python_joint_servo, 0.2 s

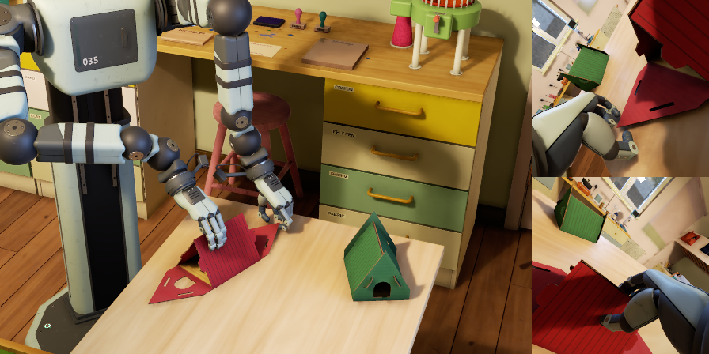R joints 65 13 94 91 37 61 -58, 534 74 70, 20 16 -97, 96 16 22, 37, tips 12 11 105, 17 59 105, 3 62 105, -11 65 102. L joints 110 -4 -1 115 16 38 29, 464 249 6, 0 2 -100, -94 -34 -1, 17, tips 13 -18 90, 14 -61 91, 5 -36 62, -8 -34 55. Torso joints 748. Base. Camera 1829 -471 1046, -77 39 -51, 45 89 1
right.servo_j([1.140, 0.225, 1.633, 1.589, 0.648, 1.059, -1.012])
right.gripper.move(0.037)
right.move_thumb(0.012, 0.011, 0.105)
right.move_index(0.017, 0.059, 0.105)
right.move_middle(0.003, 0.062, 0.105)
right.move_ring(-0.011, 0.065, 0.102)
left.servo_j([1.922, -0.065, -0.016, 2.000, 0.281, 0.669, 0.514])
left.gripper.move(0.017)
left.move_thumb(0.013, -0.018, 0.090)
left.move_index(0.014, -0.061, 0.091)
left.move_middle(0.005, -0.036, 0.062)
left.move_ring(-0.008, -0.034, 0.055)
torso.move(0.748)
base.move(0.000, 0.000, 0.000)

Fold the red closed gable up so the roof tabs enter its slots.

right.servo_j([1.141, 0.225, 1.627, 1.589, 0.641, 1.059, -1.014])
right.gripper.move(0.022)
right.move_thumb(0.012, 0.020, 0.104)
right.move_index(0.017, 0.055, 0.104)
right.move_middle(0.004, 0.058, 0.104)
right.move_ring(-0.011, 0.064, 0.102)
left.servo_j([1.911, -0.065, -0.016, 1.992, 0.283, 0.671, 0.515])
left.gripper.move(0.018)
